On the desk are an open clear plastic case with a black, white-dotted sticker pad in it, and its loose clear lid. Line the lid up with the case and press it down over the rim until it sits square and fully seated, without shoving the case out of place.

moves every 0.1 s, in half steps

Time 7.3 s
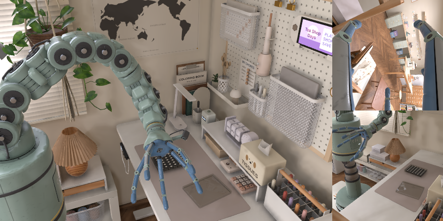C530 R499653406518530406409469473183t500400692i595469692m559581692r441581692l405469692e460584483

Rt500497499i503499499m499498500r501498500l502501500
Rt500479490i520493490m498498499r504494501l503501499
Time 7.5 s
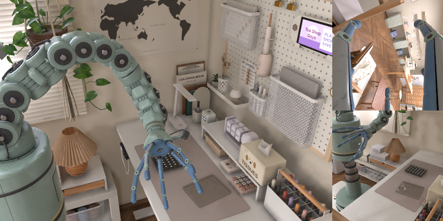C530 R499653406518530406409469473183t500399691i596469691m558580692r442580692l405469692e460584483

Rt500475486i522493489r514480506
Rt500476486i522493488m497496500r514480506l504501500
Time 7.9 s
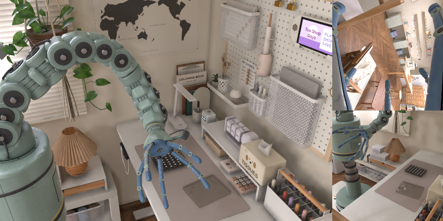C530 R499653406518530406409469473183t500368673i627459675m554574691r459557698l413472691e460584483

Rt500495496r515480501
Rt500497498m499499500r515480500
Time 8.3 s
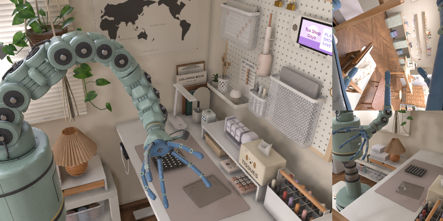C530 R499653406518530406409469473163t500363670i633457669m552572692r478531698l416473692e460584483

Rt500498499r514481496
Rr514481494
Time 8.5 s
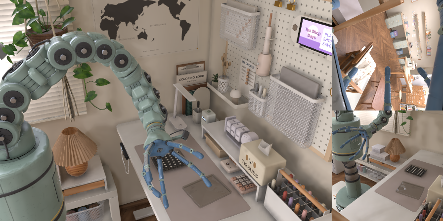C530 R499653406518530406409469473154t500362669i633457669m552572691r487518695l416473692e460584483

Rr513481493
Rt500501501r513482492
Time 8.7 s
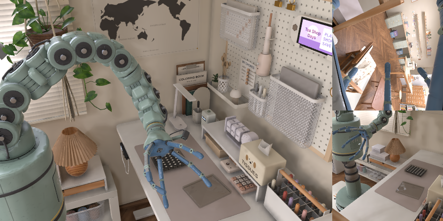C530 R499653406518530406409469473144t500362669i633457669m552572691r495507690l416473692e460584483

R504506513r512483491
R510512529503498500500t500501501r509488492
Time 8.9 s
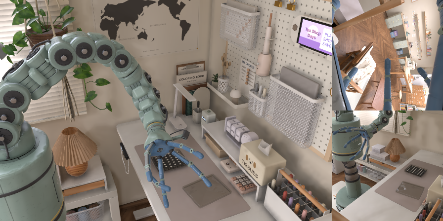C530 R500654407518531406409469473142t500363670i633457669m552572691r503496685l416473692e460585484

R520522553507494499500t500501501r506492493
R526532574511490498500t500501501r504495494
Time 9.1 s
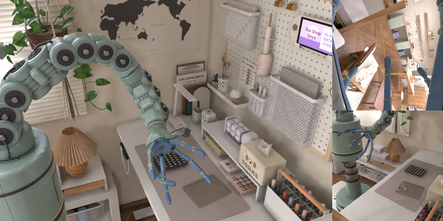C530 R502657414520533408410470469145t500363671i633457669m552572691r506491680l416473692e460586487

R533542593514488498500r503496494
R537546603517486498500
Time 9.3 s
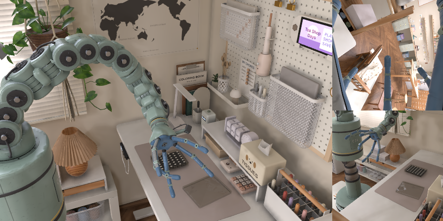C530 R505662424524538411411472464147t500364671i633457669m552572691r508489677l416473692e459588492

R538550607521484496500t500500501
R538552610524480496500
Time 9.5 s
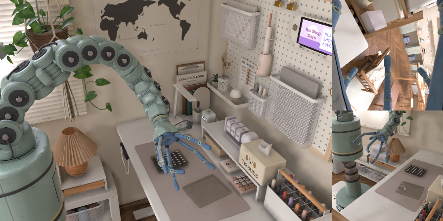C530 R510668436530544415413477457148t500364671i633457669m552572691r509488675l416473692e458589498

R538552607527478497500t500499500
R535552604528476495500t500496498
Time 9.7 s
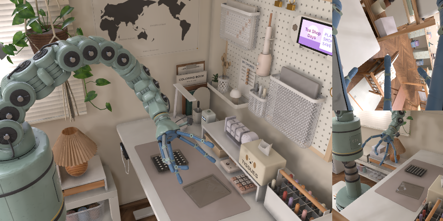C530 R513672445535549420415480451148t500363672i633457669m552572691r509488675l416473692e456591502

R537554603533474494500t500495497
R538556602536474494500t500495496
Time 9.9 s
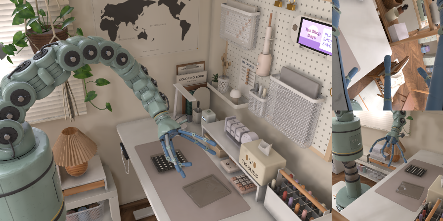C530 R518680460544558432421489440151t500359669i633457669m552572691r509488675l416473692e455591505

R538558599540470496500t500492494
R538562596543466493500t500493494
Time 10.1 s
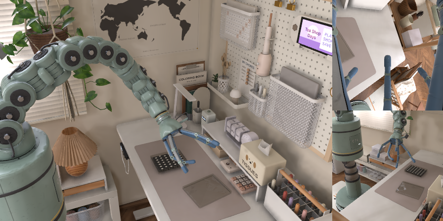C530 R521685469550564441426496433153t500356666i633457669m552572691r509488675l416473692e454592506

R536562587545466493500
R534562577544466494500t500498498
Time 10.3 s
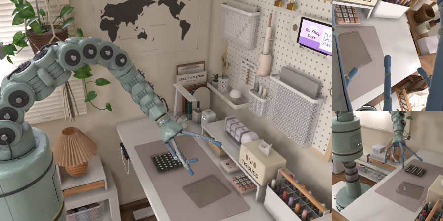C530 R526694482559571462437512424156t500352663i633457669m552572691r509488675l416473692e453593505

R531554562540468496500t500499499
R521546543535474497500t500501500e501522460
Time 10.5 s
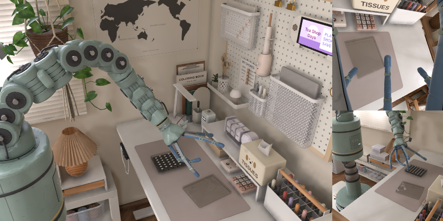C530 R529699488563573474443520420156t500351662i633457669m552572691r509488675l416473692e453596502

R517538530531478498500t500502502e503522456
R515536524527480499500t500503502
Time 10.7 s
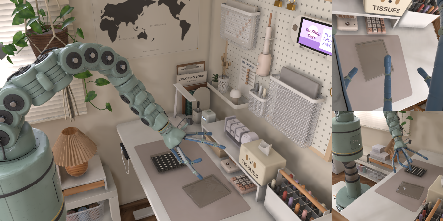C530 R532703494566575489451531418155t500352663i633457669m552572691r509488675l416473692e453599499

R514534517523482498500t500503502
R511536514521484499500t500501501
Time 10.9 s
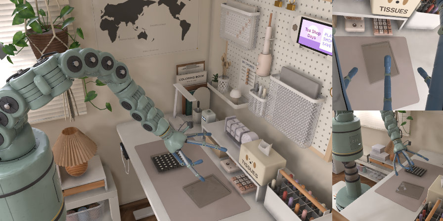C530 R533707496566575498456537418154t500355665i633457669m552572691r509488675l416473692e453603494

R511534514521484499500t500501501e501544425
R511534512523484498500e511542424
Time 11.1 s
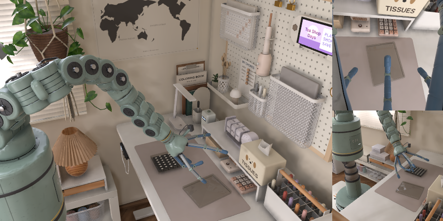C530 R534711499566575506460542419154t500355665i633457669m552572691r509488675l416473692e453607489

R514534512521482496500t500500499e516542424
R513540507521482496500t500499499e522548419
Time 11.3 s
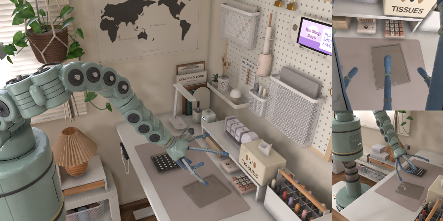C530 R535714501567573515466548419154t500355665i633457669m552572691r509488675l416473692e455611482

R513538505521484496500t500500499e524552414
R511534503520486498500t500502501
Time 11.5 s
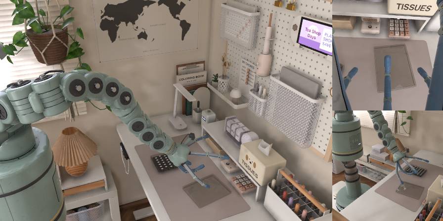C530 R536719502566571524470554421154t500355665i633457669m552572691r509488675l416473692e458616475

R511526500514488498500t500501501
Rt500503502
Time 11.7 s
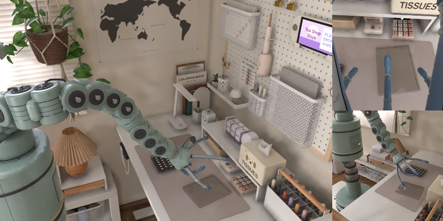C530 R536721503565570529473557423153t500356665i633457669m552572691r509488675l416473692e460621469

R504504496504498499500t500501501
Rt500501500
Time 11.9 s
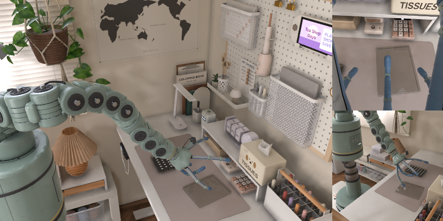C530 R537721503565570529473558423152t500357666i633457669m552572691r509488675l416473692e460622466

Rt500501501
R500500497t500501501
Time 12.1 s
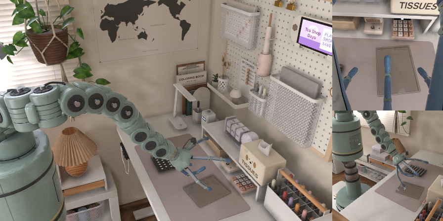C530 R537721503565570530473558423152t500358667i633457669m552572691r509488675l416473692e460622466

Rt500501501
R510508493t500501501
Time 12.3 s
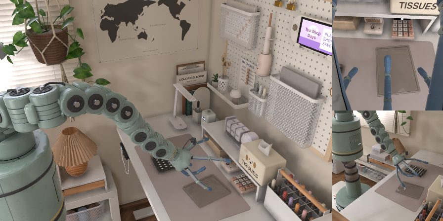C530 R537721502565570530473558423151t500358667i633457669m552572691r509488675l416473692e460622465

R522518485
R526530481500502500500t500501501
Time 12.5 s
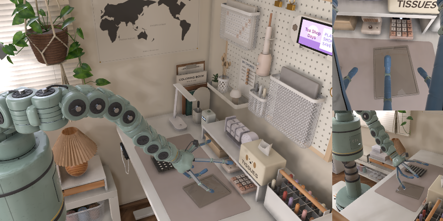C530 R540724501565570530473558423151t500359668i633457669m552572691r509488675l416473692e462624464

R525536480t500500501
R516542488500502500500t500499500e519544479
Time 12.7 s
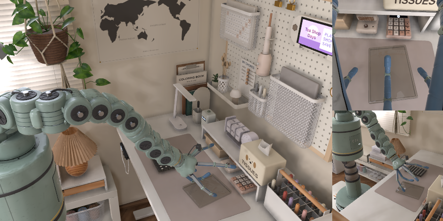C530 R542728499566570529472558423151t500359668i633457669m552572691r509488675l416473692e465628462

R510540490t500498499e505546482
R504534496t500495496
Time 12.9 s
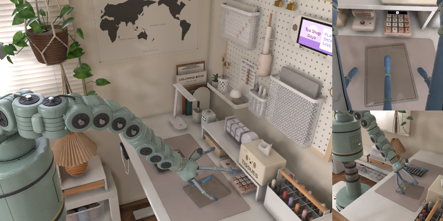C530 R543731498566570529472558423152t500358668i633457669m552572691r509488675l416473692e466633460

R501528499501502499500t500495496
R501520499t500495495
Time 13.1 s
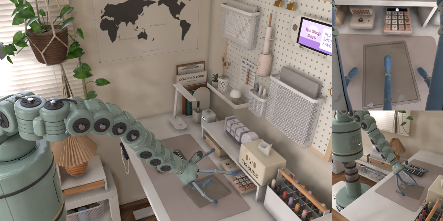C530 R544735498566569529471558424155t500353664i633457669m552572691r509488675l416473692e467636459

R500516500t500497497
R499512499t500499499
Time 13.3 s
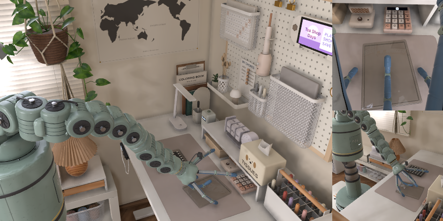C530 R544736498566569529472559424156t500351662i633457669m552572691r509488675l416473692e467638459

Rt500503502
Rt500503502
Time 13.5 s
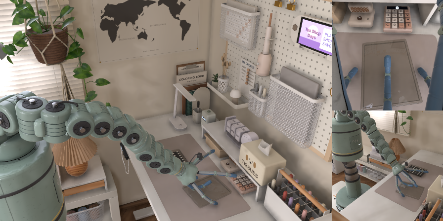C530 R544736498566569529472559424155t500353664i633457669m552572691r509488675l416473692e467639458

Re499502496
Rt500502501
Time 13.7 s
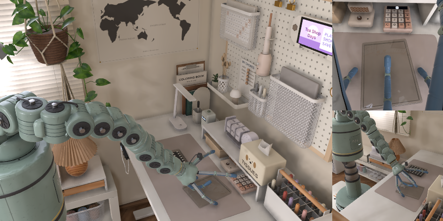C530 R544736498566569529472559424154t500354664i633457669m552572691r509488675l416473692e467639458

Rt500501501
Rt500501501m497496500l505501500
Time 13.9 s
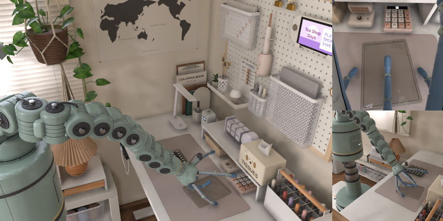C530 R543736498566569529472559424153t500355665i633457669m552572691r509488675l416473692e467639458

Rt500501501m488483503l519506503
Rt500500501m486480504l523508504
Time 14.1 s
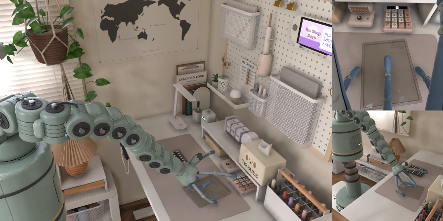C530 R543736498566569529472559424145t500356666i633457669m545562693r509488675l426476693e467639458

Rt500500501m486480502l523508502
Rt500499499m486480501l523508501
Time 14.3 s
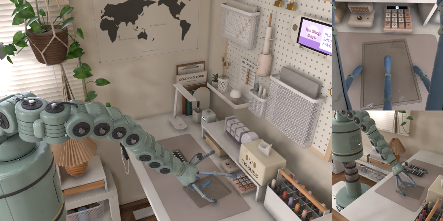C530 R543736498566569529472559424144t500355666i633457669m544561694r509488675l428477694e467639458

Rt500498497
Rt500498498
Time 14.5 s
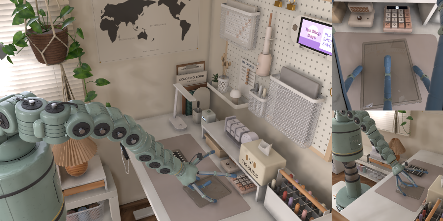C530 R543736498566569529472559424145t500354664i633457669m544561694r509488675l428477694e467639458

Rt500501500m486481501
Rt500503502
Rt500502501
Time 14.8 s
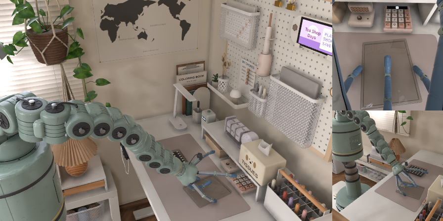C530 R543736498566569529472559424144t500356665i633457669m544561694r509488675l428477694e467639458

hold
hold
R497480506
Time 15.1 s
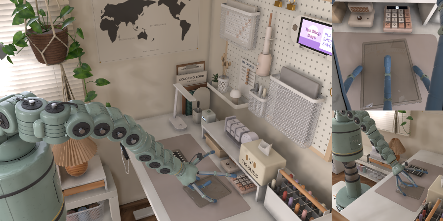C530 R543736498566569529471559424144t500356665i633457669m544561694r509488675l428477694e467639458

R490462515
R475450535
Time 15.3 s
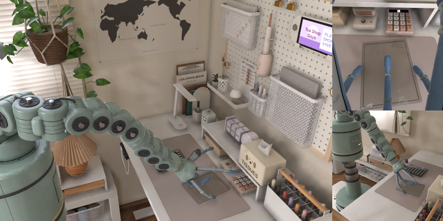C530 R541732500566569529472559424144t500356665i633457669m544561694r509488675l428477694e466635460

R462448553500502500500
R446456571499504501500
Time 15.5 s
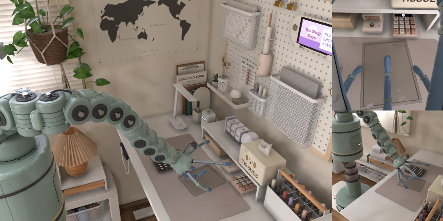C530 R538727505567569529472559424144t500356665i633457669m544561694r509488675l428477694e462629466

R437466579499504501500e454446615
R435474583499504501500e452454627
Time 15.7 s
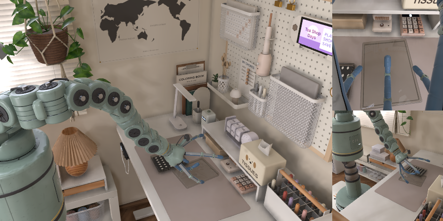C530 R530723514567569528471559425144t500356665i633457669m544561694r509488675l428477694e457624476

R437480584497506500500e446464636
R435486589499506499500e442474637
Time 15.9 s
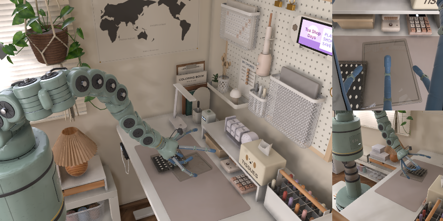C530 R525721521567569527470559425144t500356665i633457669m544561694r509488675l428477694e451620489

R431492590499506501500
R431494590497506500500
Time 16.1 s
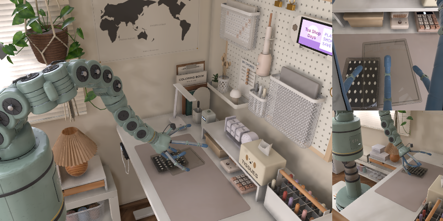C530 R517721529567569526468559426144t500356665i633457669m544561694r509488675l428477694e445618501

R432500589497506500500
R434506587499506499500
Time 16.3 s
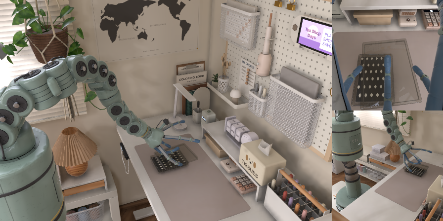C530 R509721541568569525467559426144t500356665i633457669m544561694r509488675l428477694e439618511

R437512579500506500500
R446518565
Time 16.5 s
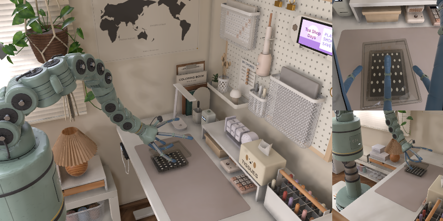C530 R502722548568569524466559427144t500356665i633457669m544561694r509488675l428477694e433618519

R459522553497504500500
R473524536
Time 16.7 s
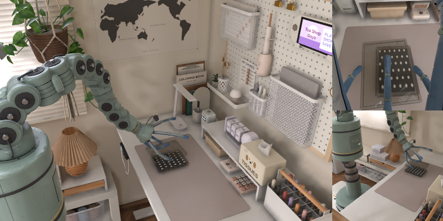C530 R498725553568570522465558427144t500356665i633457669m544561694r509488675l428477694e430620524

R482522522
R494512508
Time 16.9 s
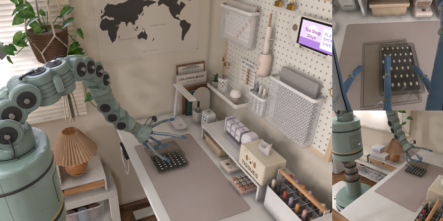C530 R497727554569570521464558427144t500356665i633457669m544561694r509488675l428477694e429622526

R497506503
hold
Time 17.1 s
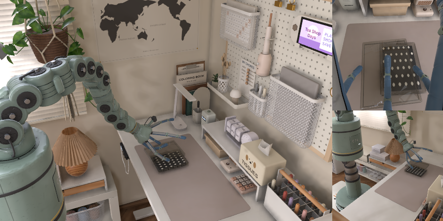C530 R496727555569569522465558427144t500356665i633457669m544561694r509488675l428477694e429623526

hold
R509498489
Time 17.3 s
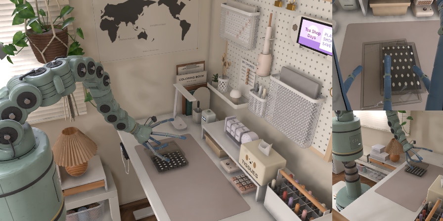C530 R496727555569569522465558427144t500356665i633457669m544561694r509488675l428477694e429623526

R515498478500502500500
R521498469501504501500
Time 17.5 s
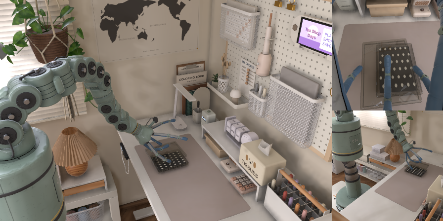C530 R498727553569569521464558427144t500356665i633457669m544561694r509488675l428477694e430623525

R522500468501506501500
R519500474500506500500
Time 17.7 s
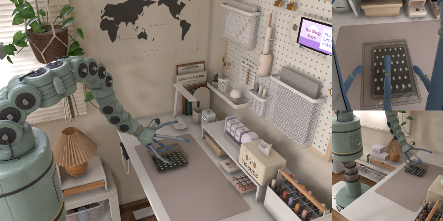C530 R501727548569570520462558428144t500356665i633457669m544561694r509488675l428477694e432623523

R513502482500506500500
R506502492
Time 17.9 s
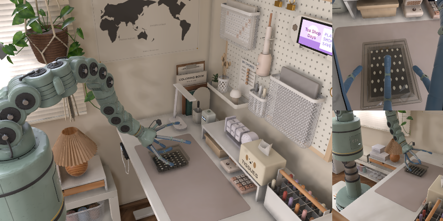C530 R502727547569570519460558429144t500356665i633457669m544561694r509488675l428477694e434623522

hold
R500500500
hold
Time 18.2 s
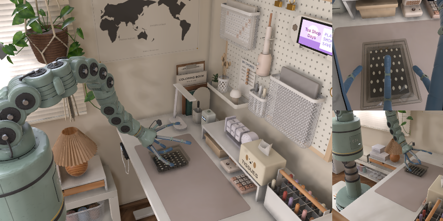C530 R502728547569570518460558429144t500356665i633457669m544561694r509488675l428477694e434623522

hold
R501504501
R501508501
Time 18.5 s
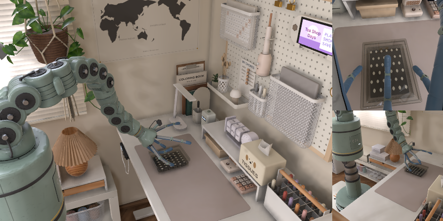C530 R502728547569570518460558429144t500356665i633457669m544561694r509488675l428477694e434623522

R500510500
R499512501
